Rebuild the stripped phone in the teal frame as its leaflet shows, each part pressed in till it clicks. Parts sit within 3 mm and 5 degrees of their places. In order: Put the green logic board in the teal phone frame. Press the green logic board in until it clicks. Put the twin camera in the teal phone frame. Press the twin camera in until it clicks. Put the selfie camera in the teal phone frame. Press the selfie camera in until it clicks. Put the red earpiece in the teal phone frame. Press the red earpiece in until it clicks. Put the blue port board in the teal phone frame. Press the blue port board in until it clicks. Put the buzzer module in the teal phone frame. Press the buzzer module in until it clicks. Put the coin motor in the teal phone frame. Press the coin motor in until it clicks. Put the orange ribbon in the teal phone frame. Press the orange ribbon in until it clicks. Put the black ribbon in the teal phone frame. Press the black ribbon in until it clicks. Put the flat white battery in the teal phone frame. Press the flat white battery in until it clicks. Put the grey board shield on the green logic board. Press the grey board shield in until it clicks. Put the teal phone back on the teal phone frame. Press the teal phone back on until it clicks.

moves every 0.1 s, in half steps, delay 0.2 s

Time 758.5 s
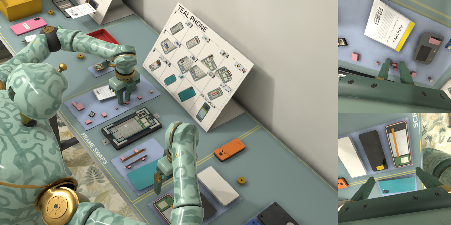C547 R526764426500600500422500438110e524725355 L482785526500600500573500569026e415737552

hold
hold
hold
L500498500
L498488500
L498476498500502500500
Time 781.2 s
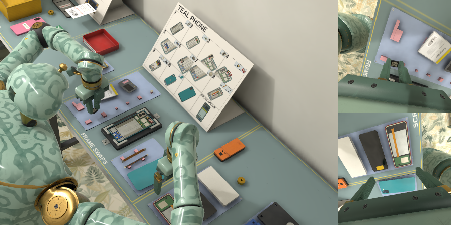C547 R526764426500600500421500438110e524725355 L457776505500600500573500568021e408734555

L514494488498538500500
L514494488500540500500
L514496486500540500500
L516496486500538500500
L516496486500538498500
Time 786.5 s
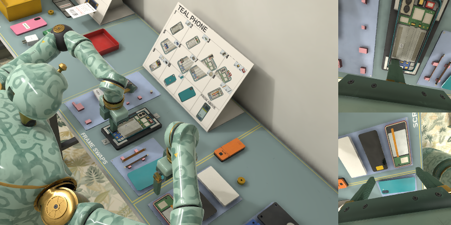C547 R525764426500600500421500438110e524725355 L476781489500600501559501420000e428727543

L498502500
hold
L498500500
L498490500
L498480500500498500521
L503478506500488500500
L508482515500478500500
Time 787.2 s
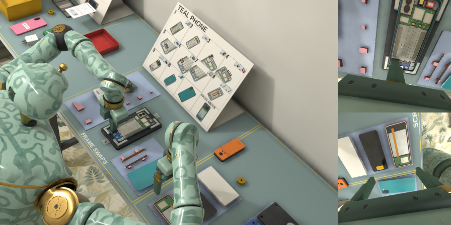C547 R526764426500600500421500438110e524725355 L476780489500600501559501420000e427725543

L516486530500470500500
L525488540500466500500
L528490546500462500500e493506507
L528492546500462500500
L526496546500462500500
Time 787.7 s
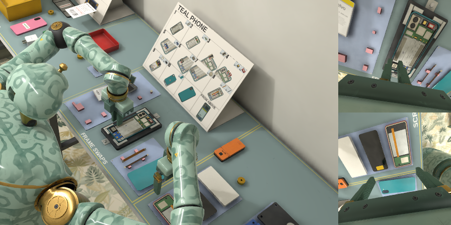C547 R525764426500600500422500438110e524725355 L480776496500600500576501436021e426724544

L526496546500462498500
L528496546500462498500
L528496546500462500500
L526498546500462500500
L526500546500462500500
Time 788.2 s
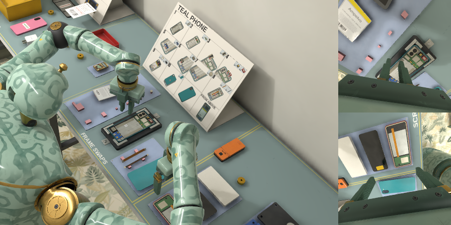C547 R525764426500600500422500438110e524725355 L487775508500600500594500466021e425725544

L526500546500462500500
L529500544502462500500
L529500544502462498500
L528500546500462498500
L526502546500462500500
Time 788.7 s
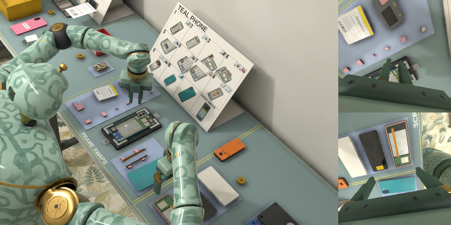C547 R526764426500600500421500438110e524725355 L494775519499600500600501496021e426726544

L526502546500462500500
L529504544500462500500
L528504546500462500500
L526508546502462500500
L527510544502462498500
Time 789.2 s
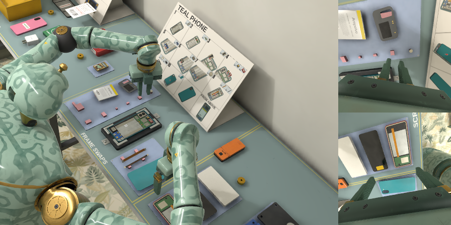C547 R526764426500600500421500438110e524725355 L501776531499600499595501531021e430727541

L522512533502466498500
L513512522500474498500
L507512511500486500500
L501512504500494500500
hold
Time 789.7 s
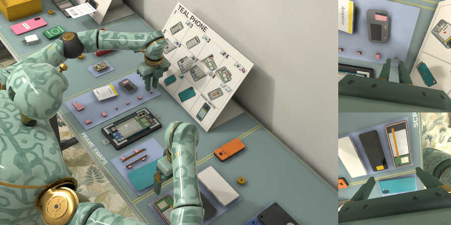C547 R526764426500600500422500438110e524725355 L508779541500600499580501559021e436730536

hold
hold
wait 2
L498502502
L496506503502500498500
L496512503
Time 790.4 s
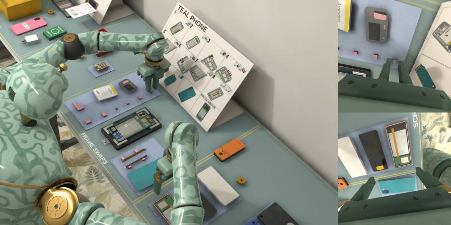C547 R526764426500600500421500438110e524725355 L508780541500600499580501560021e436731536

L498512502
L498508498
L498502498
hold
L500500500500500500488
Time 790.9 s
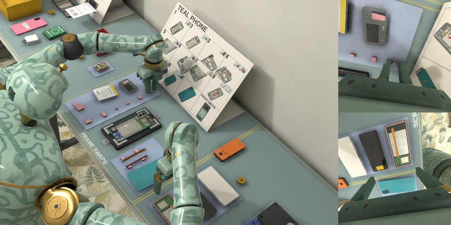C547 R526764426500600500421500438110e524725355 L507783542500600500580499560021e435732538

hold
hold
L498498500
L498496500
L498486500
L499476496
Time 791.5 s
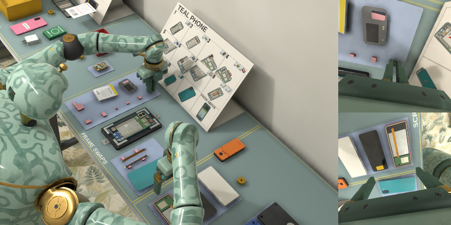C547 R526764426500600500421500438110e524725355 L507783542500600500580500560009e435732538

L492470483
L485470464e489492511
L474474436
L465480413
L461484400
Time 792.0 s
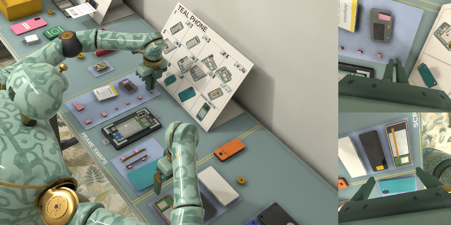C547 R526764426500600500421500438110e524725355 L505777537501600501580499560009e432729540

L459488398500500502500
L459494398
L457498396
L457502396
L459504396
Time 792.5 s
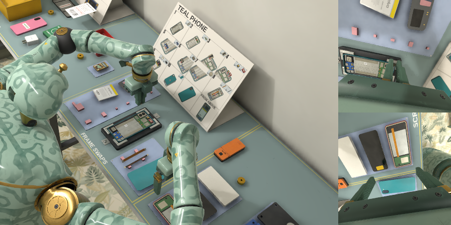C547 R526764426500600500421500438110e524725355 L497774514500600501580499560009e430728541

L459506396
L461510400e529522476
L468512421
L479514447
L489514474
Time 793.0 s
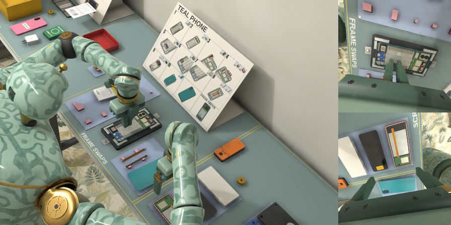C547 R526764426500600500422500438110e524725355 L485776485500600501580499560009e436732536

L495514491
L498508500
L500502500
hold
hold
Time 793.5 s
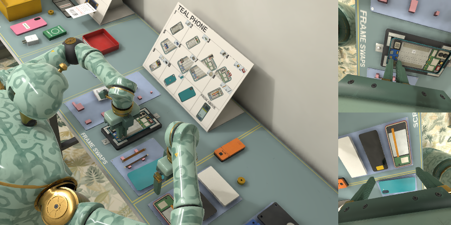C547 R526764426500600500422500438110e524725355 L483779481500600500580500560009e437734535

L498502500
L498506500
L500508500
L500508500500500500504
hold
hold
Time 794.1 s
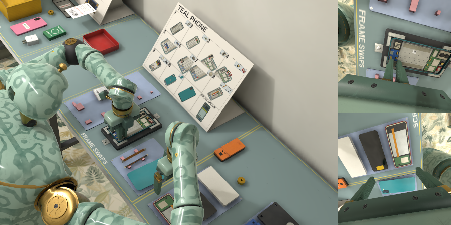C547 R526764426500600500421500438110e524725355 L484781480500600500580500560009e437735535

hold
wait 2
L498494500
L498490500500500500487
hold
L500496500
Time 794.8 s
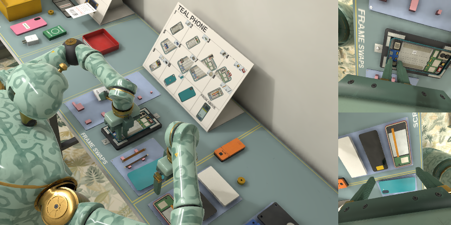C547 R526764426500600500421500438110e524725355 L483780481500600500580500560005e437735536

hold
hold
L496502499
L494506501502500498500
L496510501
L498512500
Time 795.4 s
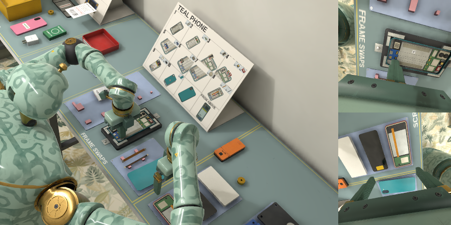C547 R526764426500600500421500438110e524725355 L483780481500600500580500560000e437735536

L498516498
L498524500
L498526500
hold
L500514500
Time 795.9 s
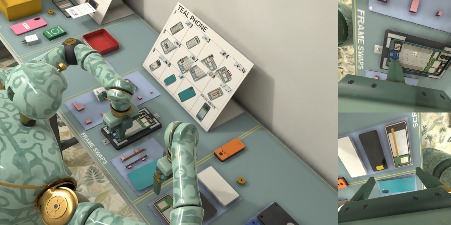C547 R525764426500600500422500438110e524725355 L483781481502600501580498560000e437736536

L500504498
L500502498
hold
hold
hold
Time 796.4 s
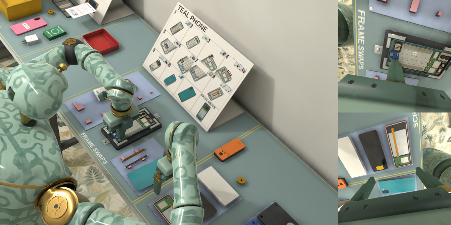C547 R526764426500600500421500438110e524725355 L483781481501600501580499560000e437735536

hold
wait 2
R491504511507500505500 L500492500
R481510526517500512500 L498480502500500500540
R464518544522500519500 L492472515500502500540
R450524560525500521500 L483472536500504500540
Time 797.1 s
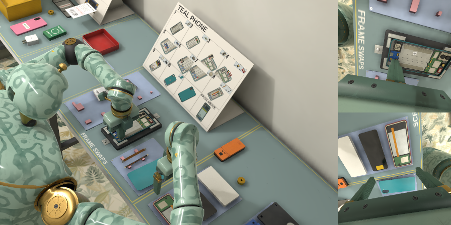C547 R524764428497600503422500438110e524726355 L483780481501600501580499560000e437734536

R442528573529500522500 L473478567500504500540
R442528575529500522500 L462482592500506500539e430492557
R440528573529500524500 L456480605500506500500e418492560
R440528573531500524500e510532517 L456478607500506502500
R442524573531500524500e510532517 L456476607500506502500
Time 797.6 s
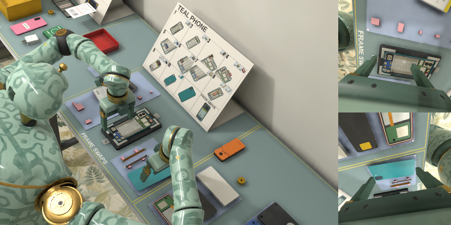C547 R511771444479594526421499438110e527734359 L477775496501600501582499557091e423731547

R445520569529500522500 L456474607500506502500
R457518555528500520500 L454472607500508500500
R469520536522500517500 L456472605500508500500
R481516520513500510500 L456472605502506500500
R489512511 L458474603502506502500
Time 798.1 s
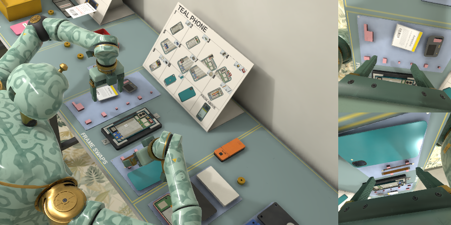C547 R499777460462580547422499438110e529743363 L465768524501600500586500552091e399727557

R495506505502500500500 L465478582
L477486553500504500500
L491492525
L497496510
hold
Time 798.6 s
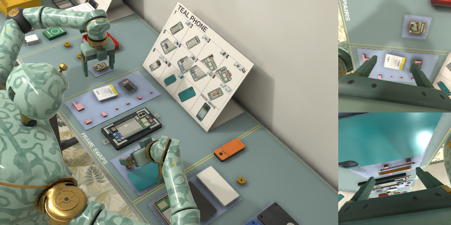C547 R497780463460577550422499438110e529744364 L457763544500600499588500548091e387724558

hold
R491508505
R485516510502500500500
R487518510
R491512509
